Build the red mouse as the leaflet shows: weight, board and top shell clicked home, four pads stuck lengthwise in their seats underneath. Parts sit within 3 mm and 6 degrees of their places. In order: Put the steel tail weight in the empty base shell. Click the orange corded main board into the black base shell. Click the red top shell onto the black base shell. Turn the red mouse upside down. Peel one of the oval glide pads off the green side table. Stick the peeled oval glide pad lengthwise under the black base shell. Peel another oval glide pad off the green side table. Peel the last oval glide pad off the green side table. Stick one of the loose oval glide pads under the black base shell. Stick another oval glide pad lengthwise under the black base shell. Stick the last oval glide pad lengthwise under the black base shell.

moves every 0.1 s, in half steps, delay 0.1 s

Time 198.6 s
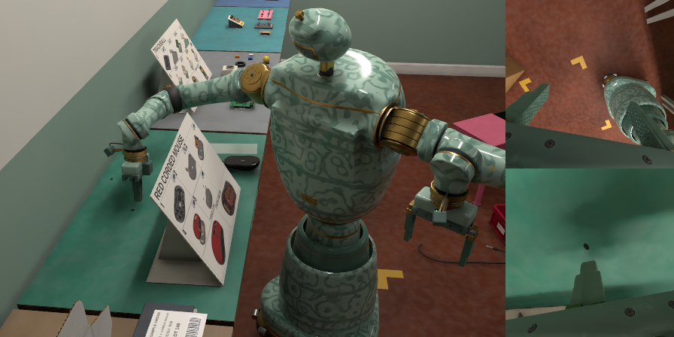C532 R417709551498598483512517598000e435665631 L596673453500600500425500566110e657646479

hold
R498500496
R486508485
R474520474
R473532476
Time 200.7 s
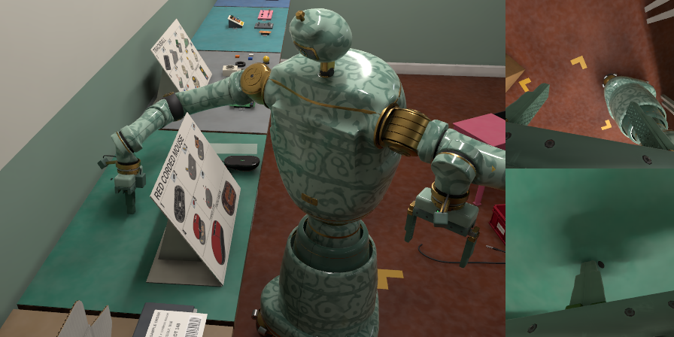C532 R411717546497598479512521597000e435670627 L597673453500600500425500566110e657646479

R502522524
R502522524
hold
R502522514
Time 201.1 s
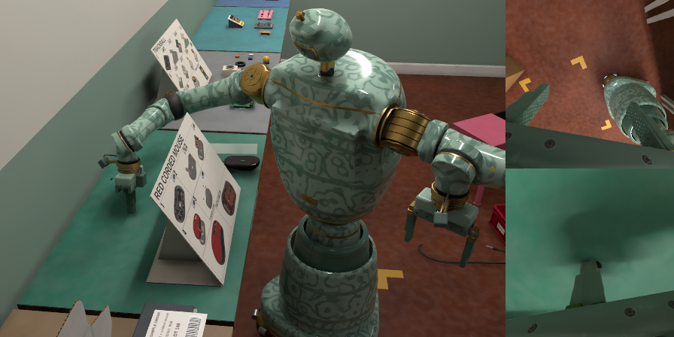C532 R412717546498598479513521597000e435669628 L597673453500600500425500566110e657646479

R501520506
R500510503
R499496502
R499484502
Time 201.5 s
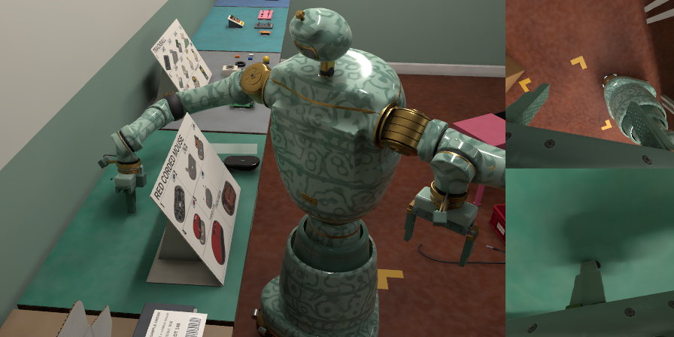C532 R412717547498598481512519597000e435670627 L596673453500600500425500566110e657646479

R498474499
R501480498
hold
hold
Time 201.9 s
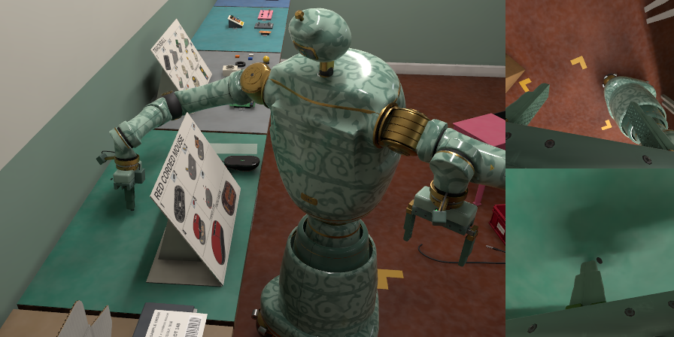C532 R411713546498598482512518598000e434668626 L596672453500600500425500566110e657646479

hold
R500492493
R499488484
R500498483500498500500
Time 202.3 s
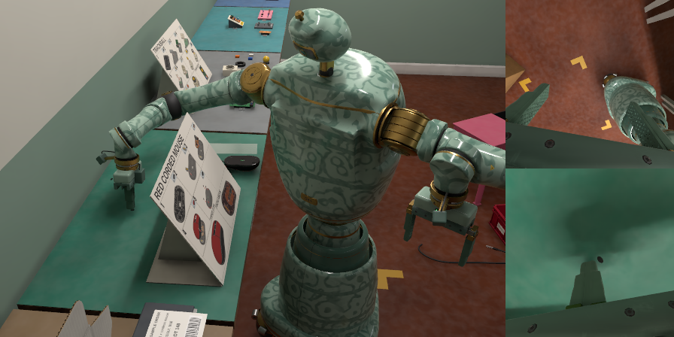C532 R411713546498598483512517598000e434668625 L596672453500600500425500566110e657646479

R499510487
R500508493
hold
hold
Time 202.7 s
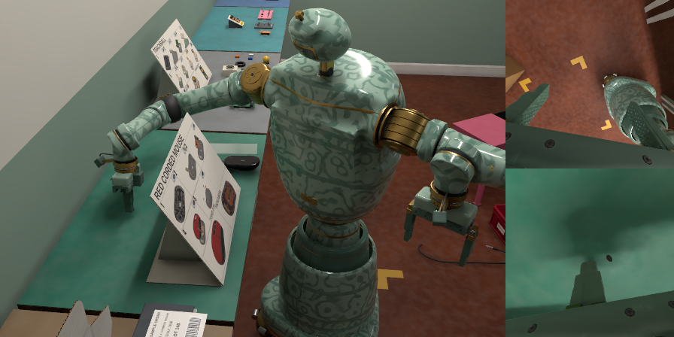C532 R411714543498598483511517598000e434669622 L596673453500600500425500566110e657646479

hold
R500512503500498500500
R502522501
R502522501500498500500
